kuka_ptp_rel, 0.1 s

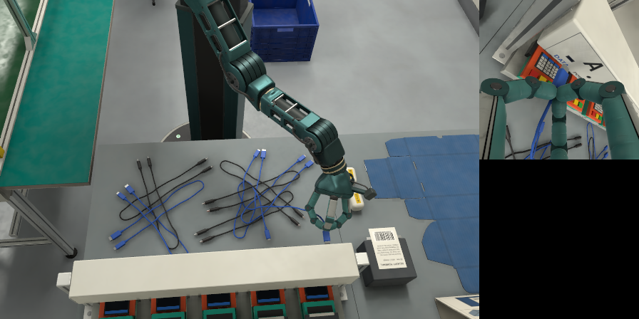R joints -62 40 58 1 -53 100, 463 539 174, 77 13 -63, 42 -84 35, 1, tips 0 -12 136, 4 2 137, -8 5 138. Torso joints 729. Base. Camera 887 429 1086, -50 -15 -85, -35 94 4

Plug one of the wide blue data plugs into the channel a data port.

PTP_REL {A1 0.27, A2 0.24, A3 -0.18, A4 0.72, A5 -0.13, A6 -0.96}
GRIP(0.0)
SET_index({index_x 0.9, index_y 0.9, index_z 0.2})
SET_middle({middle_x -1.0, middle_y 1.0, middle_z 1.1})
